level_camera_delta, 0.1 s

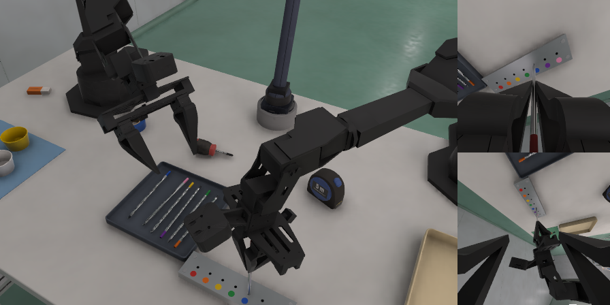R -83 423 470, 46 71 -53, 77 -1 64, 66. L 31 542 353, -15 98 -10, 49 -1 -87, 4. Camera 637, 0 66 75, 100 0 0

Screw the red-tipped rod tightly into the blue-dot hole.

R500500500500500500499 L500500501501547501496
